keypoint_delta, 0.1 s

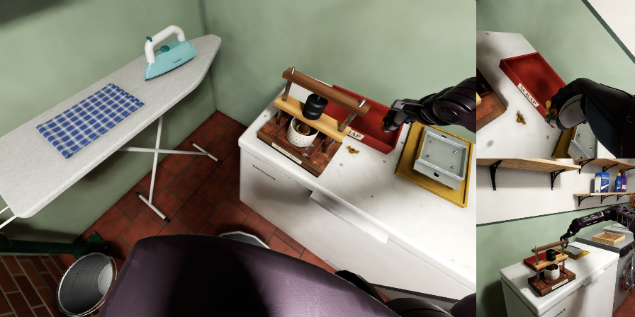R 427 394 329, 0 100 0, 43 -1 90, 11, tips 13 26 104, 20 50 106, 5 49 105, -9 35 49, -18 34 45. Base. Head 15 60. Camera 553, 0 87 49, 100 0 0

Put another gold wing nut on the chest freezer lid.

R527549482504499511497499490t500506498i499496499m500497499r500500500l500500500 B500500500
